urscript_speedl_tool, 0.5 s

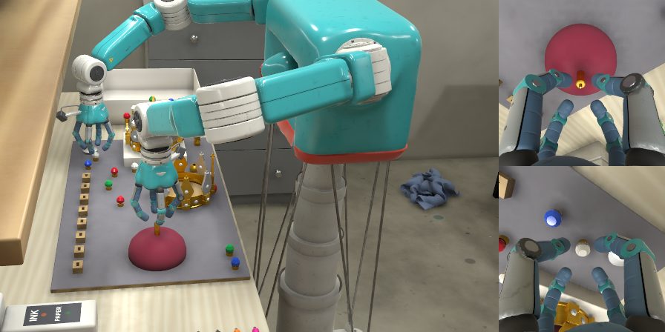R -381 764 1594, 1 100 -1, 7 1 100, 39, tips 0 -26 123, 27 0 123, 0 26 123, -26 0 123. L -156 706 1158, 0 100 0, 95 0 31, 33, tips 0 24 123, 24 0 123, 0 -23 123, -24 0 123. Base. Camera 819, 2 45 89, 100 -5 0

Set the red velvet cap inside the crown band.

speedl(in_tool([0.000, 0.000, 0.000, 0.00, 0.00, 0.00]), a=5) # right
rq_move(176) # right
set_thumb([0.000, 0.000, 0.000]) # right
set_index([0.000, 0.000, 0.000]) # right
set_middle([0.000, 0.000, 0.000]) # right
set_ring([0.000, 0.000, 0.000]) # right
speedl(in_tool([0.004, 0.002, 0.051, 0.00, 0.00, 0.00]), a=5) # left
rq_move(210) # left
set_thumb([0.000, -0.007, 0.000]) # left
set_index([-0.009, 0.000, 0.000]) # left
set_middle([0.000, 0.012, 0.000]) # left
set_ring([0.010, 0.000, 0.000]) # left
set_base([0.000, 0.000, 0.000])
